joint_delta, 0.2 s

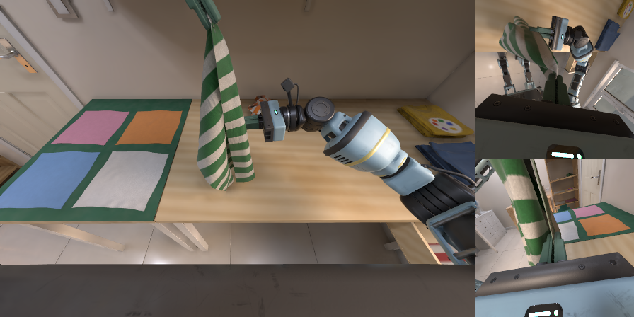R joints 85 34 -59 95 130 -45 -64, 525 7 1029, -2 99 -12, 100 2 1, 2. L joints 141 24 -76 74 131 -94 61, 488 40 1255, -14 -53 -84, -2 -84 54, 3. Torso joints 406. Base. Head 0 52. Camera 190 0 1305, 62 0 -78, 0 -100 0

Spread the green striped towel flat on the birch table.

R522522489512485493530501 L509491496489487476434498
